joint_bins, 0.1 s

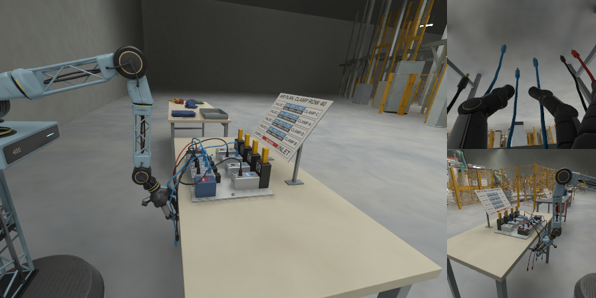R joints -10 67 -2 117 5 -36 -76, 687 68 646, 53 1 -85, 13 99 9, 26, tips 0 -26 176, 30 125 156, 0 24 178, -30 131 150. Torso joints 550. Base. Camera 681 -839 1309, 24 92 -32, 97 -23 5

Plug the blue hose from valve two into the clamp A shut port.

128 128 128 128 128 128 128 44 128 128 128 128 128 128 128 128 128 128 128 128 128 128 128 128
